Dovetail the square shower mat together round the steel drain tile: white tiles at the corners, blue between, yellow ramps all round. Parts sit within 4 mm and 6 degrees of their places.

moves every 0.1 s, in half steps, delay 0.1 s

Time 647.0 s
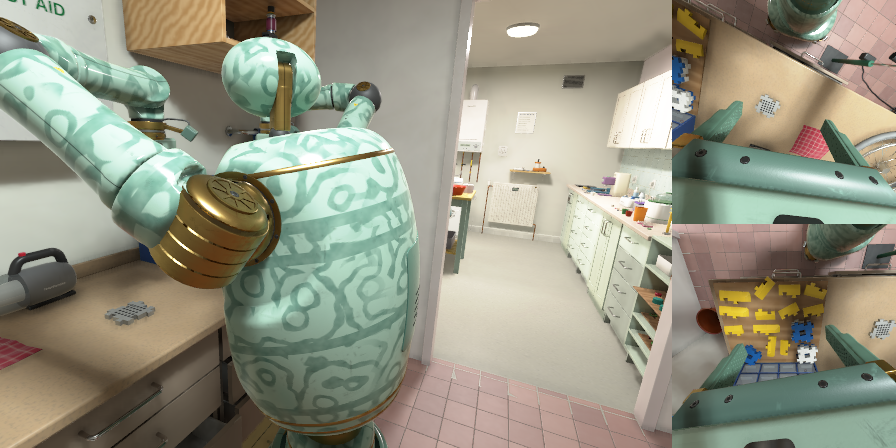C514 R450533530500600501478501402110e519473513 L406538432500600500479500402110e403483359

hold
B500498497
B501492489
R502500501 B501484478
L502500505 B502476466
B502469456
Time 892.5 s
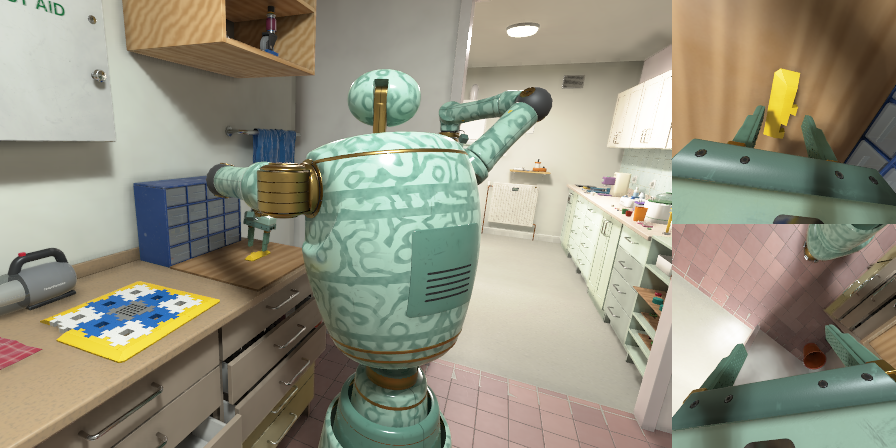C514 R598533566501600500414501449110e633473504 L431603560489599505410488541053e425532487

hold
L498510499
L498520499
L498524499
L500522500
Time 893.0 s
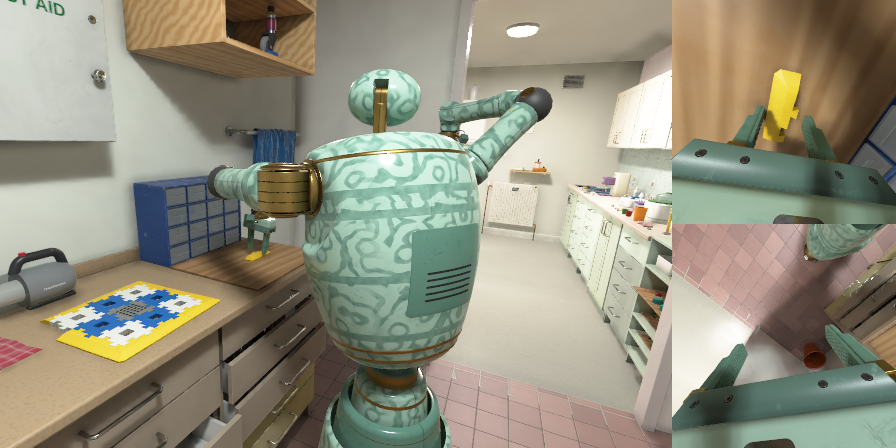C514 R598533566501600500414501449110e633473504 L431606560489599505410488541053e426534487

L500520500
L500516500
hold
L501504498500498500485
hold
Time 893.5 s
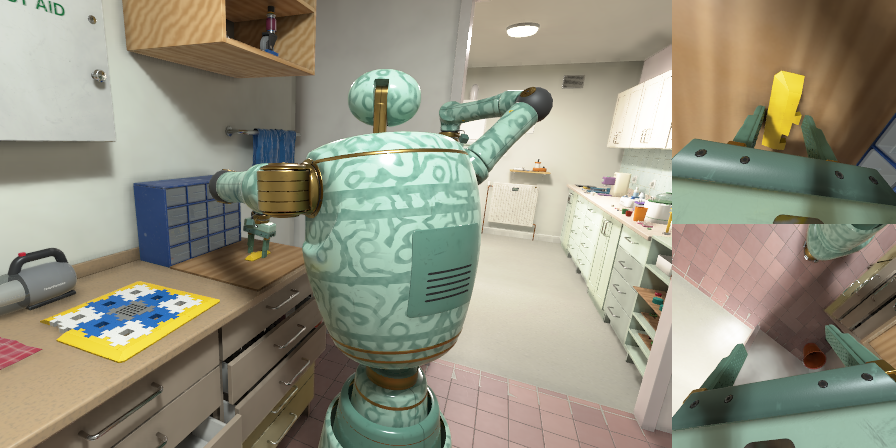C514 R598533566501600500414501449110e633473504 L431609560489599505409488541044e427536487

L499504497500500500500
hold
L498504499500500500493
L500504500500500500504
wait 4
L493484490
L486466478500502500500
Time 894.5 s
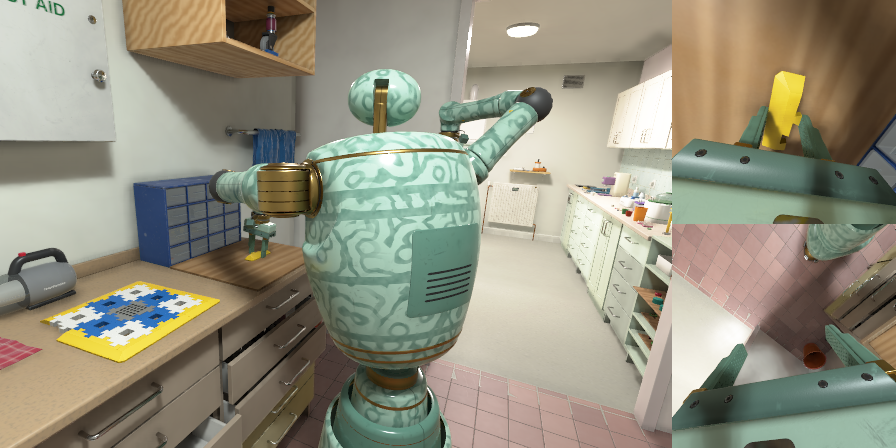C514 R598533566501600500414501449110e633474504 L431608559489599505410488541044e426535487

L471460454500508500500e448462456
L454466428500516500500
L443480412498524499500
L440490406498530499500
L440496406498532499500
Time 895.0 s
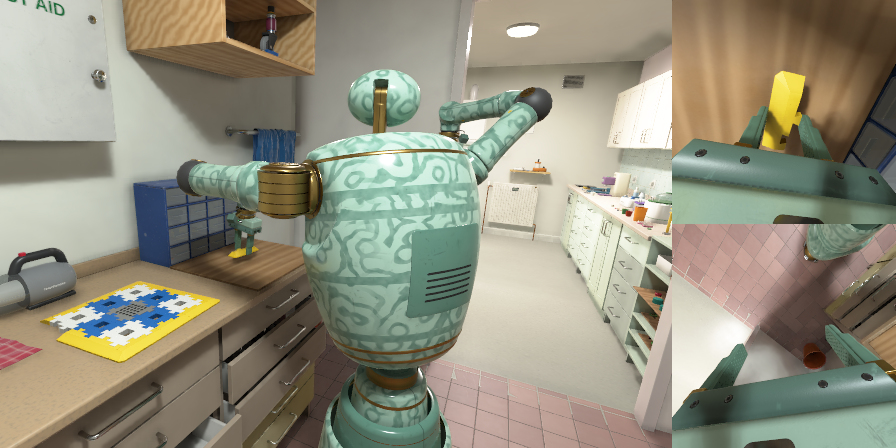C514 R598533566501600500414501449110e633474504 L419601541490599508418487555044e408529468

L440498406498532499500
L440500404498534499500
L440500406500534500500
L440500406500532500500
L440500406498532499500
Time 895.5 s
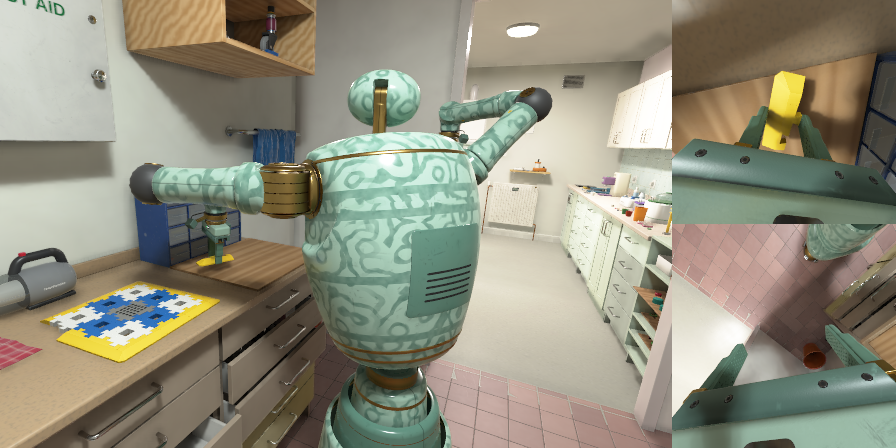C514 R598533566501600500414501449110e633474504 L402601516492599511439487578044e398530439

L441500407498534499500e491496405
L441500409500534500500
L441498409500532500500
L441500407500532500500
L440500406499534502500
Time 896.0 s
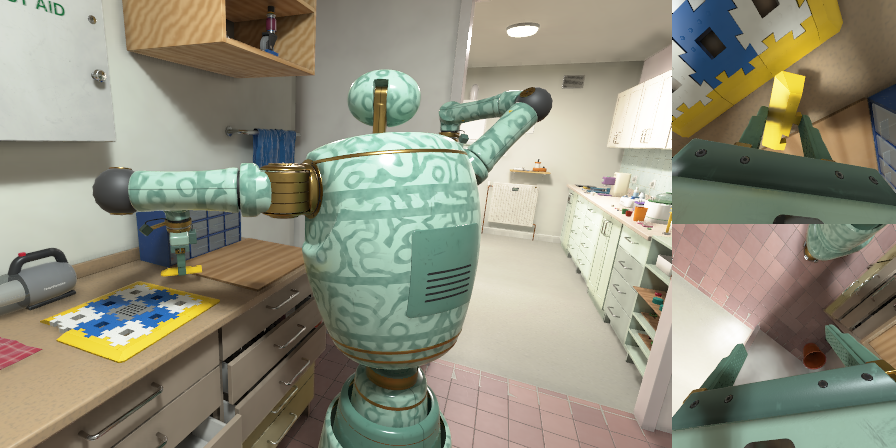C514 R598533566501600500414501449110e633474504 L386601491496599512465487593044e397530414

L441500409499534502500
L441498409500534500500
L441500407500534500500
L440500406500534500500
L439500408499534502500
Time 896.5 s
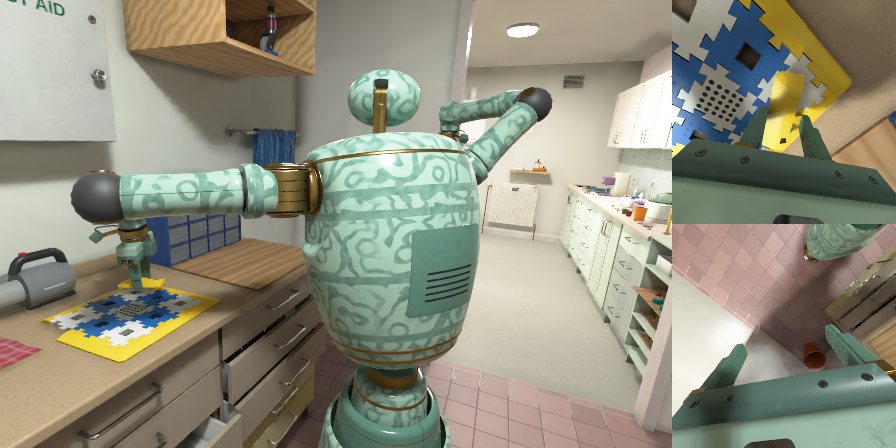C514 R598533566501600500414501449110e633474504 L369601466500599513496487599044e402530396

L441498409499532502500
L439498408500532500500
L441500409500534500500
L441502409499532502500
L442504412499524502500
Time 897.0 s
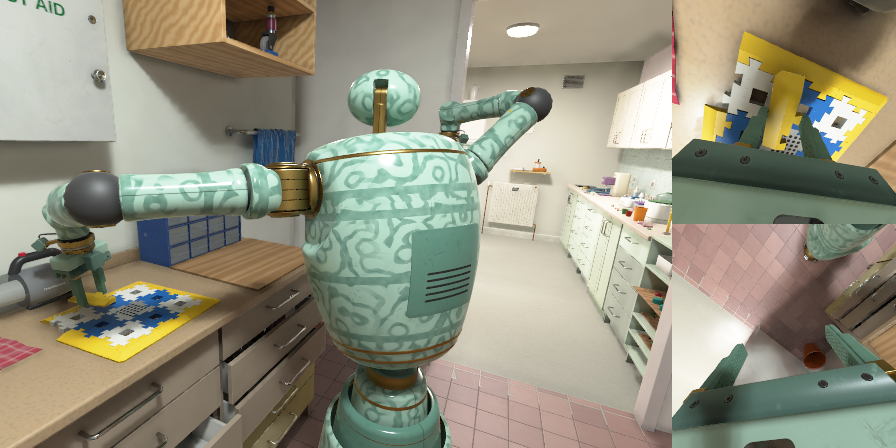C514 R598533566501600500414501449110e633474504 L353602441504599512526487596044e405529389

L447506419499518502500
L462512439
L477516463499504502500
L490514484
L495510496
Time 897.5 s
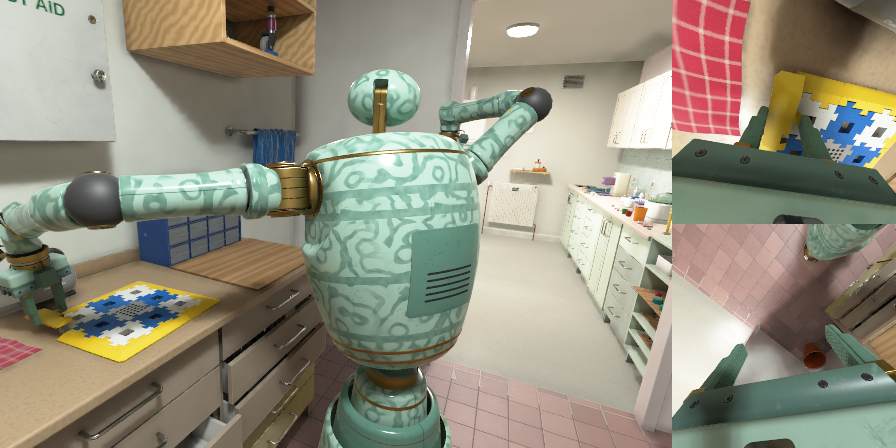C514 R598533566501600500414501449110e633474504 L344605427504599512534487593044e405529391

hold
L502502501
hold
hold
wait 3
L501504498503500499500
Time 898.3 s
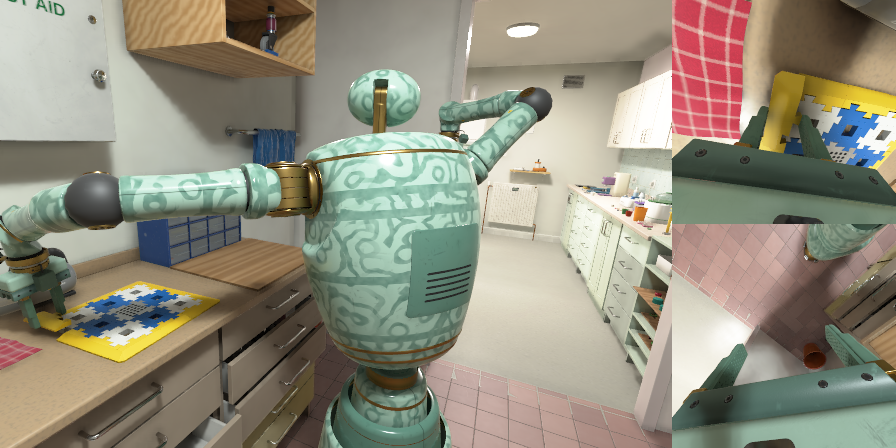C514 R598533566501600500414501449110e633474504 L344606427504599512534488593044e405530391

L500510496503500497500
L499510497
L500506500
hold
L503502499
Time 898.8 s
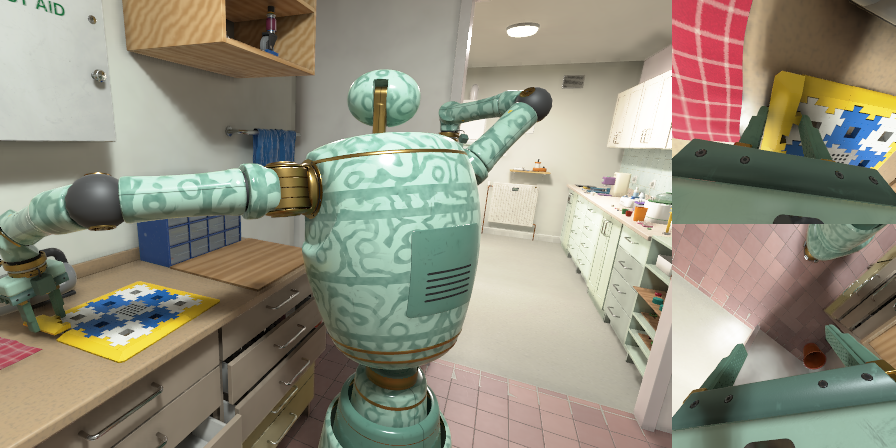C514 R598533566501600500414501449110e633474504 L344608427505599513534486593044e404530392

L501504498
L500506500
L500504500
hold
hold
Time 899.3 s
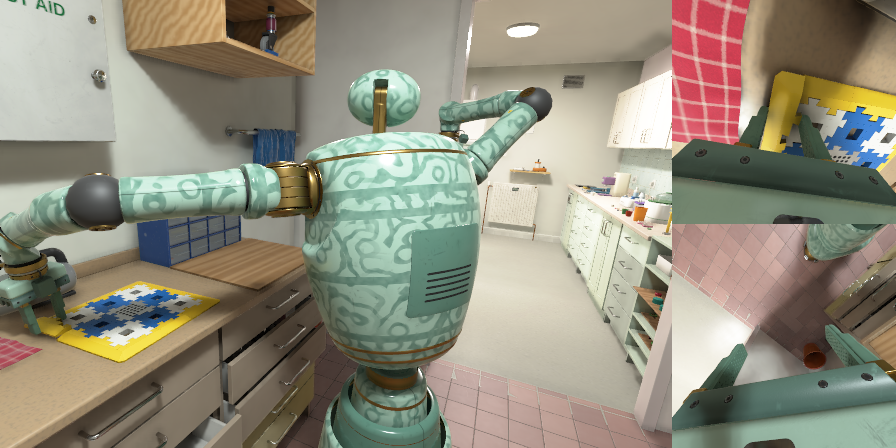C514 R598533566501600500414501449110e633474504 L344609427505599513534486593044e404530392

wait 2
L500502500
L500504500502500501510
L501504498502500501509
L501502498500500500500
hold
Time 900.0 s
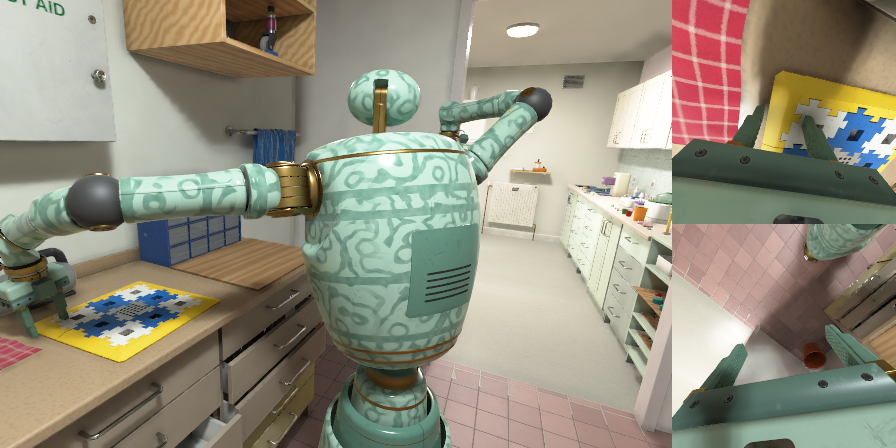C514 R598533566501600500414501449110e633474504 L344610427505599514534485593053e404531392

L500498500
L500490500
L501482498
L501484498
L500490500
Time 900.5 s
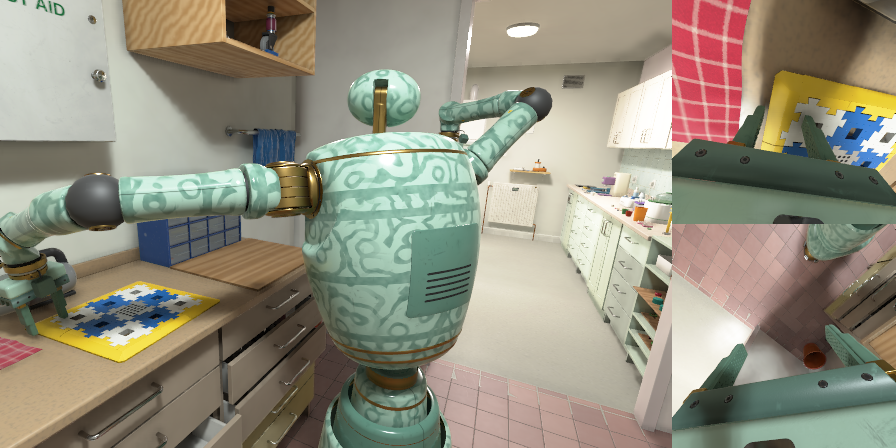C514 R598533566501600500414501449110e633474504 L344608427505599514534485593053e405530391

hold
hold
hold
L500482500
L502460501498500499540
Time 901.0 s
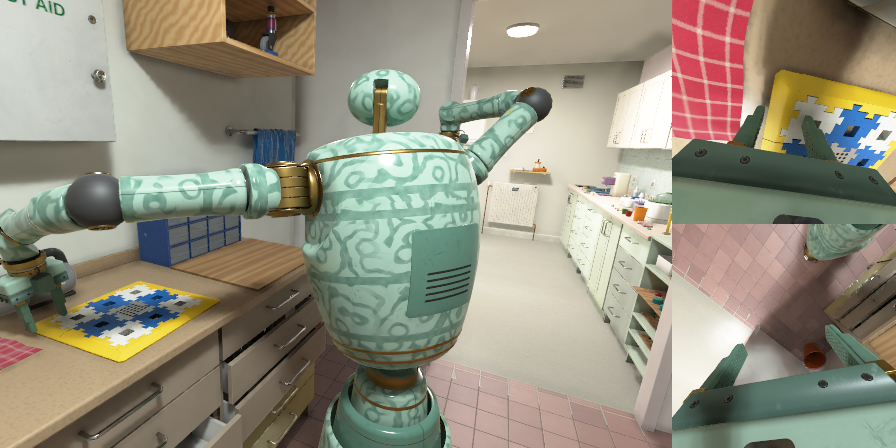C514 R598533566501600500414501449110e633474504 L344606427505599514534485593053e405530391

L508436502498500499540
L517420501495500502540
L538414509492500503518e520492461
L559420516490500502500e524496458
L574432521490500502500e527498460
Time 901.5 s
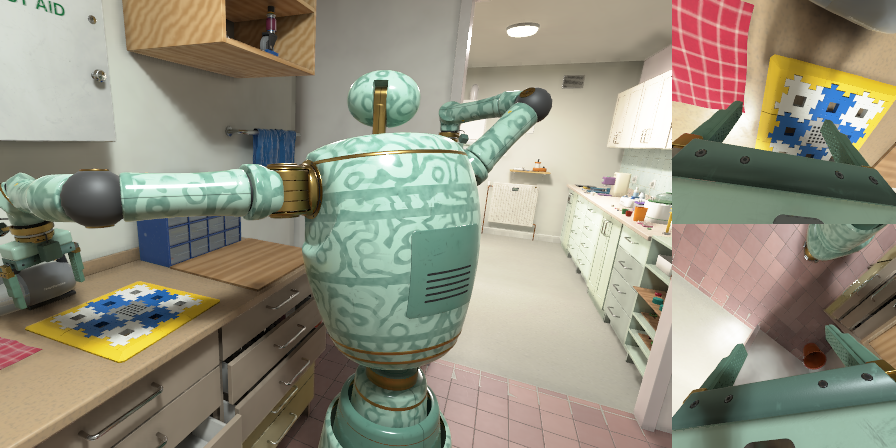C514 R598533566501600500414501449110e633474504 L351586429503600508534491594110e410527383

L582442522490500502500e524496467
L587450522490500502500e518498475
L581458524491502500500
L564470518494502499500
L545482512496500498500
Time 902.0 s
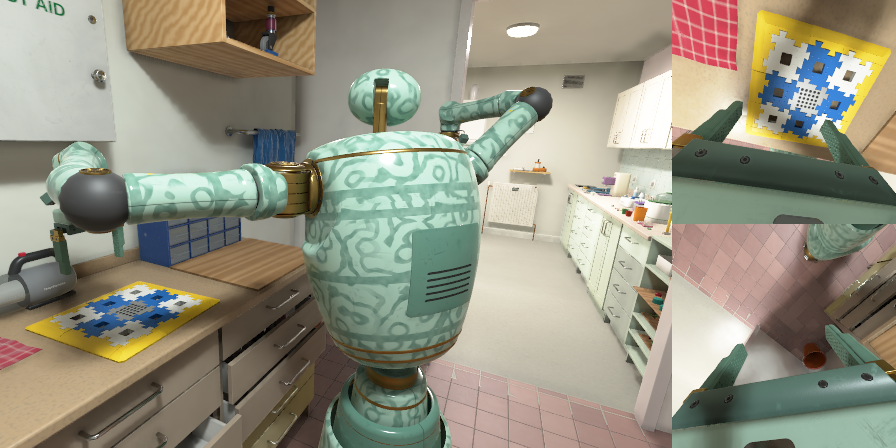C514 R598533566501600500414501449110e633473504 L371573434499600500534500594110e415526376

L523490506
hold
hold
hold
hold
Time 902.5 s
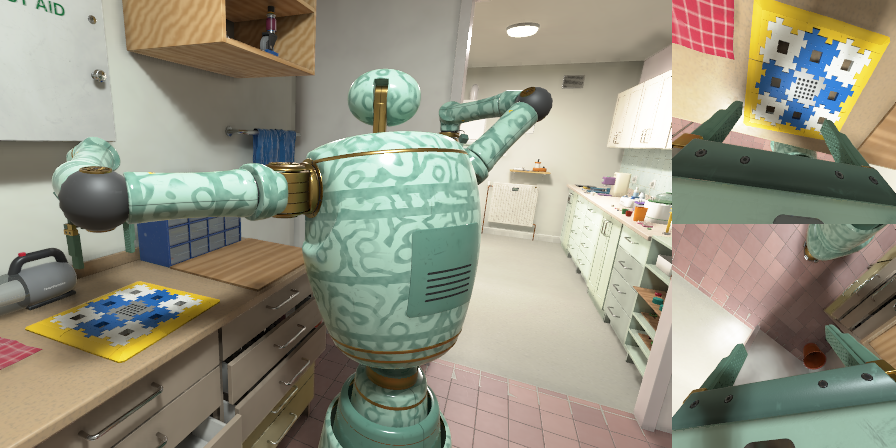C514 R598533566501600500414501449110e633473504 L374572435500600500534500594110e415526375

hold
hold
hold
hold
hold
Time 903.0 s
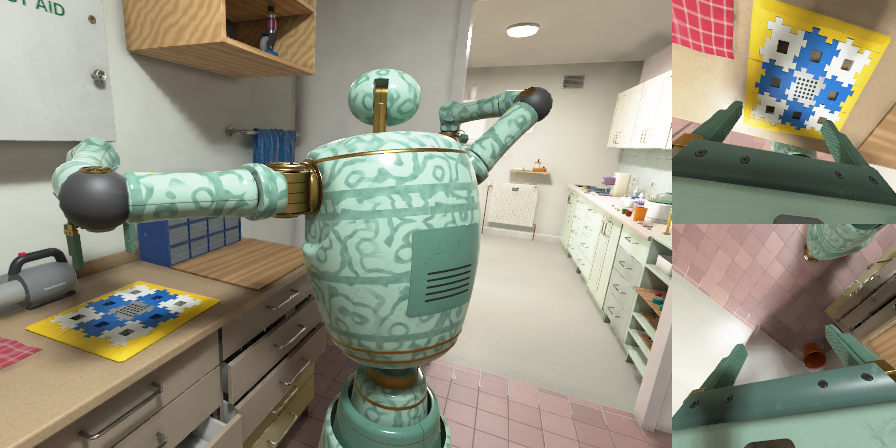C514 R598533566501600500414501449110e633473504 L374572435500600500534500594110e415526375

hold
hold
hold
hold
hold
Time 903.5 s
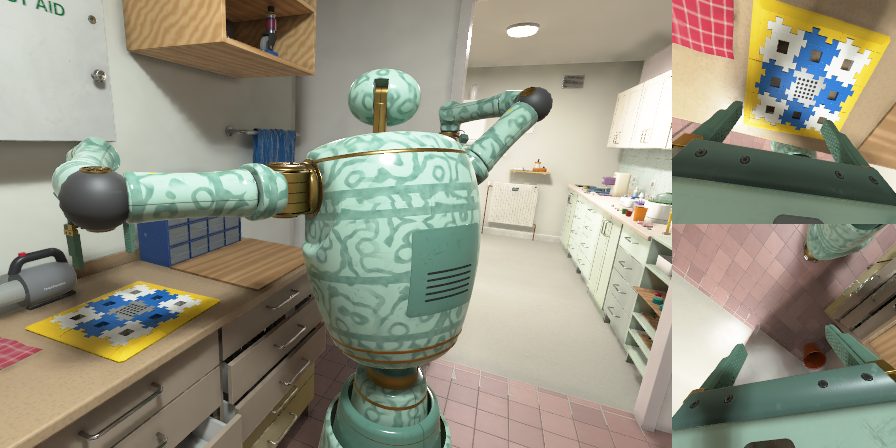C514 R598533566501600500414501449110e633473504 L374572435500600500534500594110e415526375

done
